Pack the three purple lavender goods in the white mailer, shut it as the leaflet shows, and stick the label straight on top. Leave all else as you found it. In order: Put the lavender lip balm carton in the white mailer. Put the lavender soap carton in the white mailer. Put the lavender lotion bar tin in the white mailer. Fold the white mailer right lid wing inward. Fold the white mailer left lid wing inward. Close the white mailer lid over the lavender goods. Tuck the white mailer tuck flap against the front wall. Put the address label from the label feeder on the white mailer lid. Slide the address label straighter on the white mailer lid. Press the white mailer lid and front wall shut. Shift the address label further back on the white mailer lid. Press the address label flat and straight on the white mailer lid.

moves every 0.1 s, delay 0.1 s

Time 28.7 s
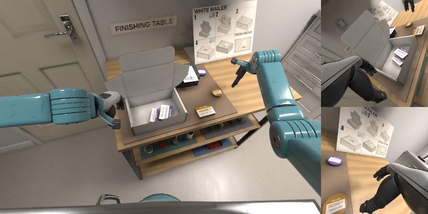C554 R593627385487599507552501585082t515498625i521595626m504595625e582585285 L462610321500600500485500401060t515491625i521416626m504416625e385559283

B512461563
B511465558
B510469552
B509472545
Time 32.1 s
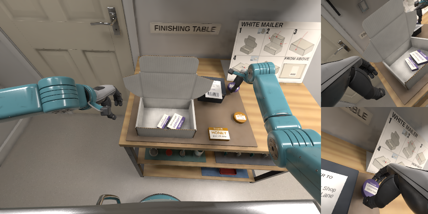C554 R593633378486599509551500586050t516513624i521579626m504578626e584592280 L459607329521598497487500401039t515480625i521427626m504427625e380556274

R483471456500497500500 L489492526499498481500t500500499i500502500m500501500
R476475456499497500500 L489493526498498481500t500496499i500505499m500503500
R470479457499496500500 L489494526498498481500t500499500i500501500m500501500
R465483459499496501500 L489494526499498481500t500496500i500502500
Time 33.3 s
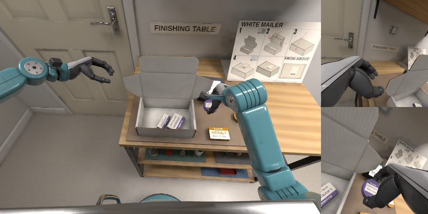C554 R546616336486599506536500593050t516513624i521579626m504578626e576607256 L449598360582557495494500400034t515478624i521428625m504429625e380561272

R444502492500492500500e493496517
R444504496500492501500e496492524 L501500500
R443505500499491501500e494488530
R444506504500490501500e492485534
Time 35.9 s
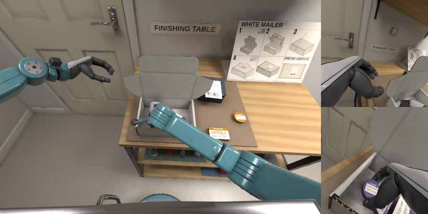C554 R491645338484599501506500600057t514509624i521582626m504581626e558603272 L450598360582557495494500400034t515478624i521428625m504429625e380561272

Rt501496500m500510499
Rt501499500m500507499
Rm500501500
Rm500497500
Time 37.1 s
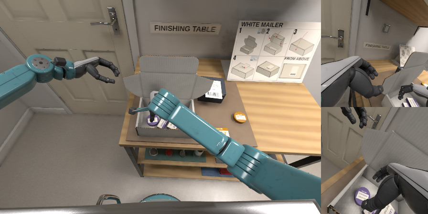C554 R492626338483598501505499600068t515505624i521588626m504589625e559600276 L455600359581556483479500402031t515475624i521430625m504430625e386565277

R551486489499498512500
R552488490499497512500
R552489492499497513500
R552488493499497513500 L500500500
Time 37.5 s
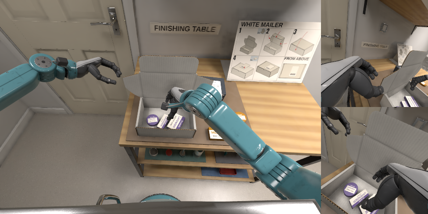C554 R511618334467594500502501600068t515505624i521588626m504589625e580602268 L456600359581556481477500403032t515476624i521430625m504430625e386566278

R552488495499497514500e555483472
R552488497499497514500
R552487500499497515500
R552487503499497516500
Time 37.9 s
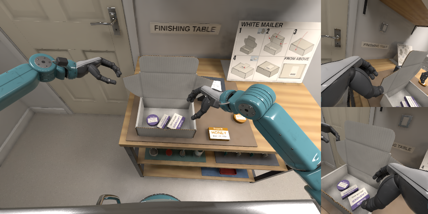C554 R532612331449586497497501600068t515505624i521588626m504589625e603595255 L456600359581556481477500403032t515476624i521430625m504430625e386566278

R551487509499497516500
R548487516499497517500e518483493
R541487527499497517500e502495509
R531488536499497516500t500503500i500499499m500497500
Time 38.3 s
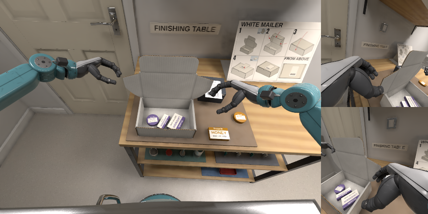C554 R553606335431572494492501600068t515505624i521588626m504589625e616585248 L456600359581556481477500403032t515476624i521430625m504430625e386566278

R511489543499497513500t500509500i500493499m500492500
R495492543500498509500t500512500i500489500m500488500
R491495528500499504500t500512500i500487500m500488500
R496498510t500510500i500489500m500489500
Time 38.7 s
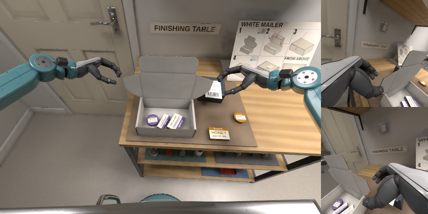C554 R559601351418557490488500599053t515513624i521582625m504581625e609587261 L456600359581556481477500403032t515476624i521430625m504430625e386566278

Rt500504500i500497500m500499500
Rt500499500i500499500m500499500
Rt500502500i500498500m500498500
Rt500507498i500495499
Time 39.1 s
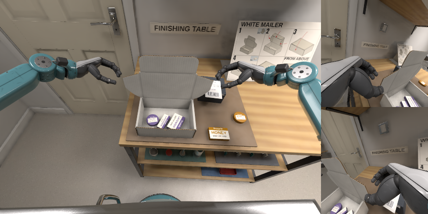C554 R558600354418556490487500599038t515520624i521573625m504574625e608587264 L456600359581556481477500403032t515476624i521430625m504430625e386566278

R500500500t501518496i500489498m500494499
Rt500501500i500500501m500499500
R491503501t500502500i500499500m500498500 L508503500
R477508501t499493502i500503501m500501501 L521508499
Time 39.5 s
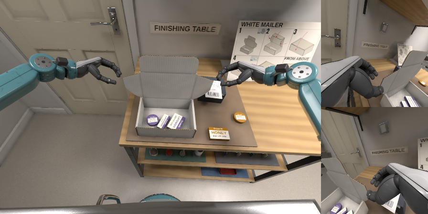C554 R559600354418556490488500599021t516531622i521566624m504569625e608587264 L456600359581556481477500403032t515476624i521430625m504430625e386566278

R470510501500501500500t499500501i500497500m500496500 L528510498t500496500i500504500m500505500
R472510501t500501501m500495500 L528510498
R480507500t500503500i500498500m500498500 L519507499t500496500i500504500m500505500
R491503500t500501500i500499500m500498500 L509503499t500501500i501500500m499500500
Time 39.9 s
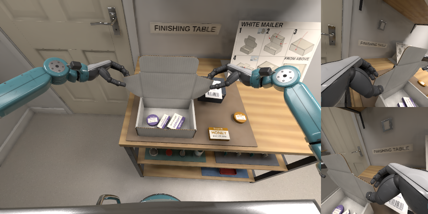C554 R548604354418556490488500599023t515527624i521566625m504566625e604590265 L466604359581556481477500403026t515474624i521432625m504433625e390568280

Rt500503500i500498500 L502500500t500496499i500503499m500501499
R500500500t501508498i500494499m500497499 Lt500499500i500502500m500501500
Rt500504500i500496500m500495500 Lt500497500i500503500m500504500
Rt500502500i500496500 Lt500498501i500503501
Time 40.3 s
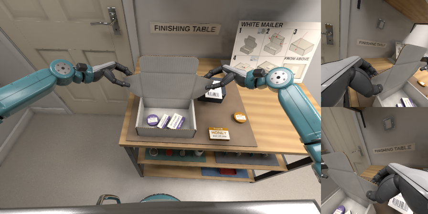C554 R546605354418557491488500599017t516532624i521563625m504564625e603590265 L468605359581556481477500403021t515471624i521435625m504435625e391569281

Rt499500501i500497501m500496501 Lt500497500i500504500m500505500
Rt499502500i500496500m500495500 Lt500496500i500504500m500504500
Rt500503500i500495500m500495500 Lt500496500i500505500m500505500
Rt500504500i500495500m500494500 Lt500496500i500504500m500505500
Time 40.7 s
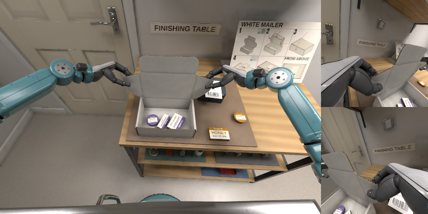C554 R546605354418556491488500599008t515534624i521557625m504557625e603590265 L468605359581556481477500403012t516468624i521440625m504441625e391569281

Ri500495500m500495500 Lt500496500i500505500m500505500
Rt500503501i500495500m500496500 Lt499496500i500505500m500505500
Rt500499500i500498499m500499499 Lt499496500i500505500m500505500
Rt501506498i500496498m500498499 Lt500496500i500505500
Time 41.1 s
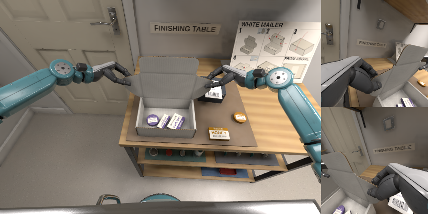C554 R546605354418556491488500599001t515537625i521553626m504552626e603590265 L468605359581556481477500403003t515463624i521445626m504446625e391569281

Rt501513495i499493497m501497498 Lt500497499i500503499m500501499
Rt501516494i499491496m501495498 Lt501491496i499505497m500502498
Lt502485494i499509495m500504497
Ri499490496m500494497
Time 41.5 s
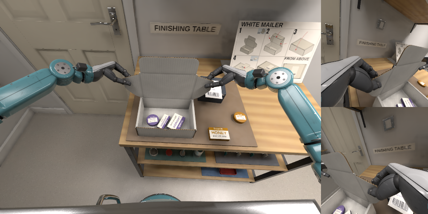C554 R546605354418557491488500599000t515538624i521552625m505552625e603590265 L468605359581556481477500403000t515462624i521447626m504448625e391569281

Lm501505498
Lt501486495
Rm500495498
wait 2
R500500498500503500500 L499500499500497500500
R500500496500507500500 L499500497500493501500
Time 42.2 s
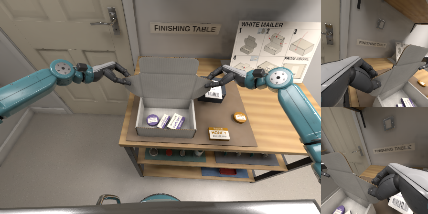C554 R546605354418556491489500599000t515538624i521552625m504551625e603590265 L468605359581556482478500402000t515461624i521448625m505448625e391569281

R500500494500510500500 L499500495500490501500
R500500494500511500500 L499500494500489500500e487483496
R499500495500510500500 L499501494500490500500
R499500495500509500500 L499501495500490500500e491480500
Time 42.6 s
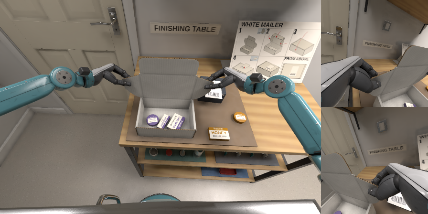C554 R545605353418557504505500600000t515538624i521551625m504552625e605592258 L468605357582557495494500400000t515461624i521448625m505448625e385562279

R499500495500509500500 L501501494499491500500e493489498
R498500495500509500500 L502500493499492499500e496503494
R498500495500508501500i500492497m501493497 L502500494500492499500e498517488
R497500496500508501500 L502500496500492500500e501525485
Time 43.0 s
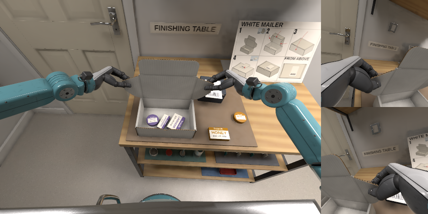C554 R545605351419557514517499599000t514538624i521551625m504552626e605594254 L468605355582557504505500400000t515461624i521448625m505447625e383560277

R497500496499508500500 L502500496500491500500e502526486
R495500494499512500500 L504500494500488500500t503487495i499508497m500507496e505531483
R493501491500516500500 L506500491500484499500e510537481
R492500490500519501500 L506500490500481499500e515538481
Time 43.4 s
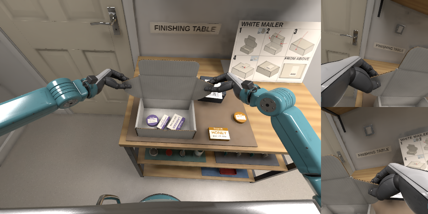C554 R545605349422557526532500595000t514539624i522551625m504553626e601598249 L468605353580557517520500402000t515460623i521448625m504447625e383570271

R490500490500519501500t504514495m500492495 L508500490500480499500e519536485
R489500492500519501500 L510500491500480499500e523533490
R488501492500520501500 L511500491500480499500e527531493
R487501492500520500500e455514488 L511500492500480499500e531530496
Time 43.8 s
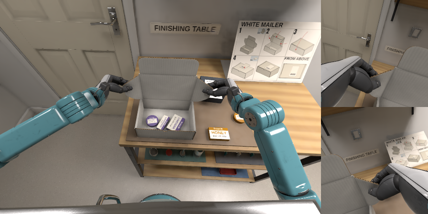C554 R543605347433557548557500582000t515539623i522552625m504552625e585608241 L470605351572557539548500412000t515460623i521447625m504447625e389584264

R487501493499519500500e467508493 L511500492500480499500e534528498
R488501495499519501500e473505498 L511500493500480500500e537526500
R487501495500519501500e475503501 L512500493500480500500e539523502
R487501495500519500500e477503505 L512501494500480500500
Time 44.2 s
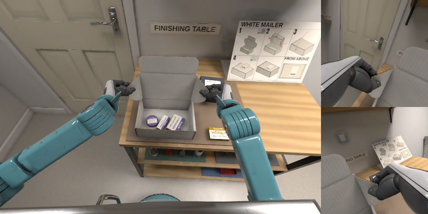C554 R540605344449556565579500562000t515539624i522552626m504552625e570612237 L472604348558556559571501430000t515460623i521447625m504448625e402595262

R487501496500519500500e479501510 L512501495500481500500
R486501498499516500500e481500511 L513501495499485500500
R486501498499511500500e484499510 L513501496499489500500
R485501498500506500500e489500508 L513501496499493500500
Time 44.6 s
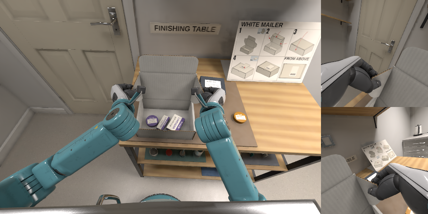C554 R536604343468556576592500538000t516539624i522553626m504551624e561612240 L476604346540556572587500451000t516460623i521446625m504448624e421603264

R486502498500503500500e494500507 L513502496499496500500
R488504495501501501500i498489495m501495498e498500499 L512504493501499499500
R489508491503499501500 L510508489503501498500t500487496i499511496m500504498
R490512486504498502500 L508512484504502497500
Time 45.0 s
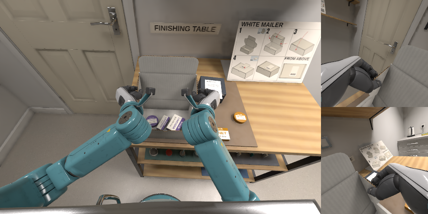C554 R533605341471554579594500534000t517538624i522554626m504551624e559612241 L479605344537554576590501456000t517461624i522445626m504448624e425604264

R492516483505498503500 L507515482504502497500
R494520483505497503500 L505520482504503497500
R495523483505496503500t500513495 L504523483504504497500
R497526484504496503500e519497478 L502526484504505497500e485502482
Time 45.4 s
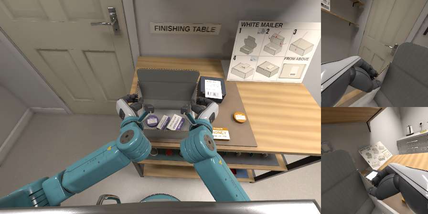C554 R532610334469544584594499535000t517539624i521555626m504553626e564612229 L479611337540544580589501455001t516461624i522443626m504447625e421607254

R498528486504495503500 L501527486504505497500e484500484
R499526489504495503500 L500526490503505497500
R500523493503495503500 L500523493502505497500
R499516497t500513496m500492496 L501516497
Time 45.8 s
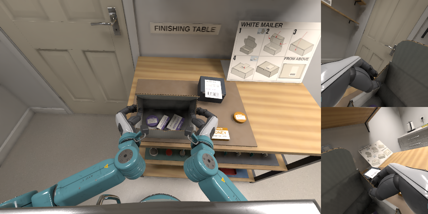C554 R533619329464536586592499538000t516538624i521554626m504553626e571611222 L478619332544536582588501452001t515461624i522444626m504446625e415607248

R498510499 L502510500499503499500t501488496i498514495m501508497
hold
R497505501498498500500
Rt500513495i499489496m501493496 L504504501t501489496i498511496m500507497
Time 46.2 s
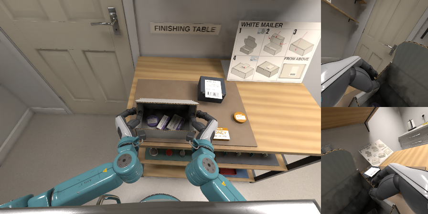C554 R533620328464535586592499539001t516538624i521554626m503553626e572610221 L478620331545534582587501451001t515461624i522445626m504446626e415607247

Rt500511497i499491497 Lt500495499i499505499m500503499
Rt500509497i499492497m501494497 Lt500501500i500499500m500499500
Rt500508498
Rt500508498i499493498 Lt500501500i500499500m500498500
Rt500507498m500495497 Lt500501500i500499500m500498500
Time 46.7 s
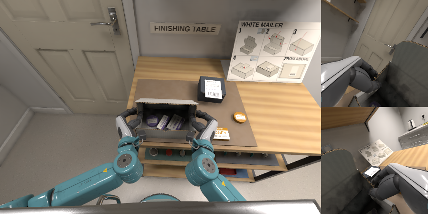C554 R533620328464535586592499539001t516537624i521554626m504553626e572610221 L478620331546535582587501451005t515463624i522442627m504445626e415607247

Ri499494498 Lt500504500i500496499m500495500
Rt500507498 Lt500507500i500493499m500492500
Ri500494498 Lt500505500i499495498m500494499
Lt500502500m500498499
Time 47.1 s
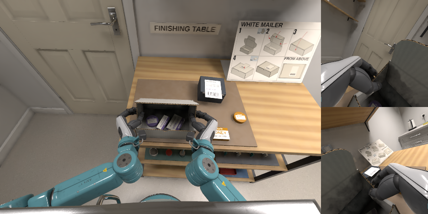C554 R533620328463535586592500539001t515537624i521554626m504553625e572610221 L478621331547536581587500450014t515467624i522437626m504440626e414607247

Rm501495498 L499500500i499501500
L496490494499506500500i500502500
Rt500506498 L492478485499514500500
L488473484500518500500e452476498
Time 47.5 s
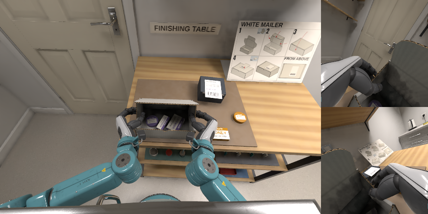C554 R533620328463535586592500539002t516537624i522554626m504553625e571610221 L478619330549536579585500447018t515469624i521436625m504437625e412606247

L486476488500519500500e450470501
L484483498501519499500e451465503
L481489506501519498500
L479493510501519498500e462463497
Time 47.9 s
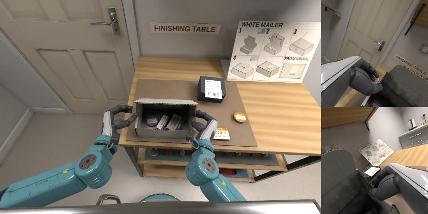C554 R533620328463536586592500539002t516536624i522554626m505552625e572610221 L472609325571536561565500424017t515469624i522437625m504437625e387590247

L479495511501519498500e471470491
L486497507501513499500e487488485
L494498503e502507481
Le512518479
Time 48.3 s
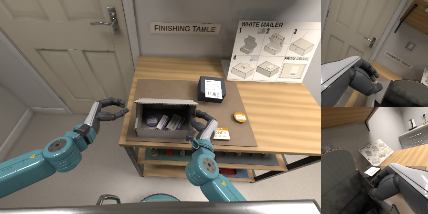C554 R533620328463536586592500539002t516536624i522554626m505552625e572610221 L466607328583534545547500412017t515469624i522437625m504437625e380583244

Le515520478
Le517520479
Le519519480
Le520519481
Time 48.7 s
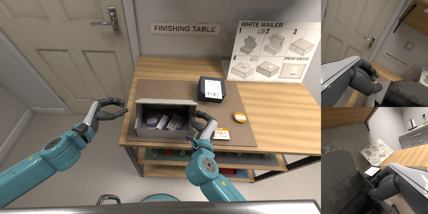C554 R533620328463536586592500540002t516536624i522554626m505552625e572610221 L466607328583533544547500412017t515469624i522437625m504437625e385590235

Le521518482
Le522516483
Le523515484
Le524514485
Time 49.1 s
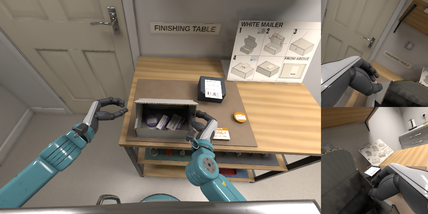C554 R533620328463536586592500540002t516536624i522554626m505552625e572610221 L466606328583533544547500412017t515469624i522437625m504437625e394597227

Le525514486
Le527513487
Lt500501500i500499500m500499500e528513488
L499501505498504499500t500507500i500494500m500493500e508505503
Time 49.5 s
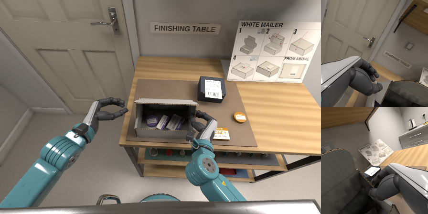C554 R533620328463536586592500540002t516536624i522554626m505552625e572610221 L466607328583533544547500412017t515469624i522437625m504437625e407604220

L498503512494510497500t500512500i500488500m500488500
L497504518489512496500t500516500i500484500m500484500
L499506520486511496500t500517500i500483500m500483500
L502508520485511496500t500514500i500487500m500487500
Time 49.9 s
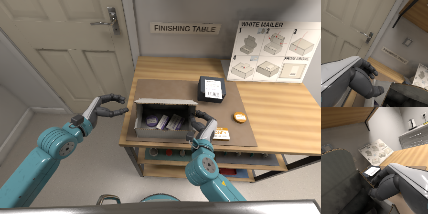C554 R533620328463536586592500539002t516536624i522554626m505552625e572610221 L466608333590533529535488407045t515483625i522423625m504423625e396599234

L503508520484510496500
L502508520484510496500
L503508520484510496500
L503508520484510496500
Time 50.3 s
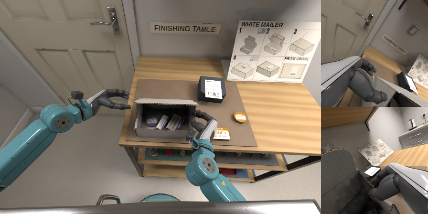C554 R533620328463536586592500539002t516536624i522554626m505552625e572610221 L467611340594532507519465408066t515494625i522413625m504413625e391591253

L504508520485510495500
L505509520485510495500
L505509520485510496500
L504508520485510496500
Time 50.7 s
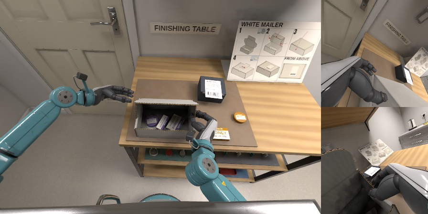C554 R533620328463536586592500539002t516536624i522554626m505552625e572610221 L469615348596525487503444417066t515494625i522413625m504413625e398589268

L505509520484510496500
L511509517486509497500
L521509513490507498500
L529510508495504499500
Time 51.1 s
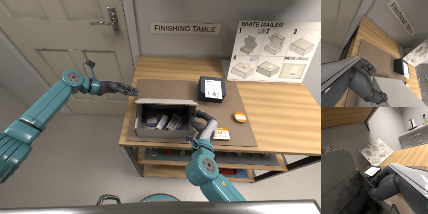C554 R533620328463536586592500539002t516536624i522554626m505552625e572610221 L472617354594515470489430430066t515494625i522413625m504413625e408586280

L533510503
L527510498
L517510494502499500500
L507507494503499500500
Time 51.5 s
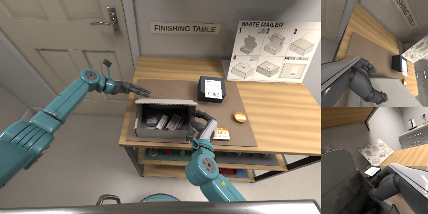C554 R533620328463536586592500540002t516536624i522554626m505552625e571610221 L484621355593512466485427433066t515494625i522413625m504413625e418586285

L502504496
hold
hold
Rt500506499m500496498
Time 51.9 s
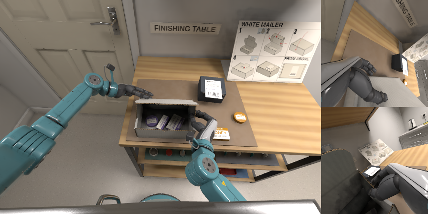C554 R533620328463536586592500540002t516536624i522554626m504552625e572610221 L486623354593513467486429431066t516494625i522413625m504413625e418588283

Rt500503499i500498499m500498499
Rt500500499i500501500m500501500
Rt500499500
Rt500498500i500501500m500502500
Rt500497500i500502500m500502500 Lt499499499
Rt500497500i500503500m500503500
Rt500496500i500508499m500508500
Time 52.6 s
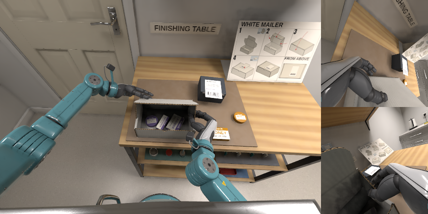C554 R532621328462536585592500540007t516534624i522557626m504554625e572610221 L486623354593513467486429431066t516494624i522413625m504413625e417588283

Rt500498501i499508499
Ri499504499 Lt499500500
Rt500501500i499500500
R501490492498496499500i500498500 L499500500t498500501
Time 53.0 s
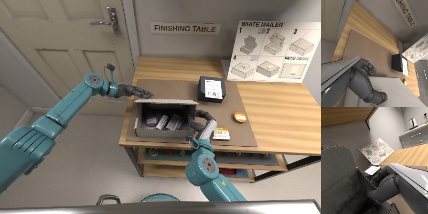C554 R532621328462536585591500541017t516531625i521564625m504562625e572610221 L486623354593513467486429431066t516493624i522413625m504413625e418588283

R501474479493490496500 L497500500
R507472479492486495500e537489495 L497500499500499500500
R516482491494483496500 L499500499
R525494504496481496500
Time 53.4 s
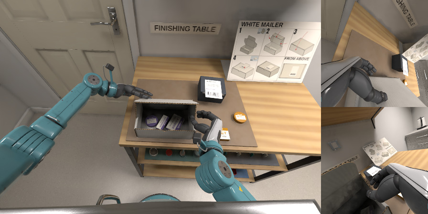C554 R533613322454544577586500551015t516532624i521562625m504562625e580608219 L486623354594513468486429431065t516493625i522413625m504413625e417588283

R529499511497480497500
R530501513497481498500 L500501499502500500500
R530502513497481498500m500499500 L500501498506500500500
R525502511497482496500t499504500i500496500m500495500e551451523 L500502496509500500500
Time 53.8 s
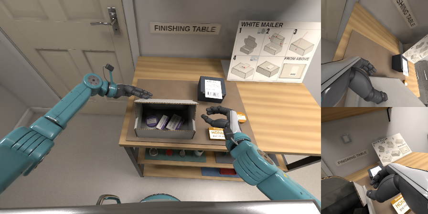C554 R543612324437550559568500573015t516532624i521562625m504562625e607595225 L486623354594513468487429431066t516494625i522413625m504413625e417589282

R516500507498482493500 L501502495511500500500t496500499
R508500504498483491500t500504500i500495500m500495500 L500503495512500500500t495500499
R503500501498484490500t500504500i500495500m500495500 L500503495513500500500t495501499i499501500m500501500
R500499500498484489500t500504500i500495500m500495500 L500505495514500500500t496499500
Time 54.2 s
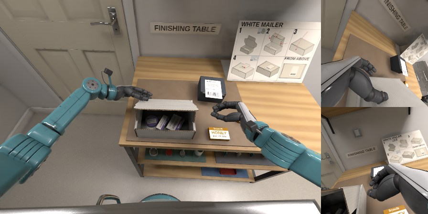C554 R551613327429560537544497590006t515536624i521558625m504557626e626573237 L486623352594518471486441420066t518494624i522413625m504413625e414592277

R499499500498484489500t500504500i500495500m500495500 L500506496514500499500t495498500i500501500
R499500500498484489500t500504500i500495500m500496500 L500505496515500499500t494498500
R499500500498484489500t500504500 L500505496515500500500t493497500
R498499500498484489500t501509497i499494497m500496498 L500506496515500500500t493496500
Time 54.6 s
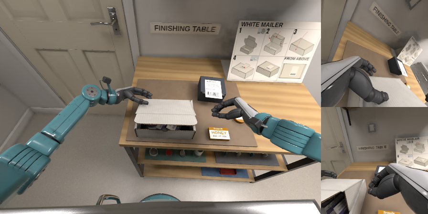C554 R550613326432570521524494597000t515540624i521553626m504552626e629565244 L486625351594522474486456411066t518494624i521414625m504414625e414595273

R498499500498484489500t502521491i498485493m500493496 L500506496515500500500t493497500i500501500
R498500500498484489500t503522490i498485493m500493496 L500506497515500499500t496497500i500502500
R498500500498484489500t502513495i500490496m500496498 L500506498515500499500t498492500i500506500m500503500
R497500499498483489500t502504498i504495499m500499500 L500506498515500500500t499485499i500509500m500505500
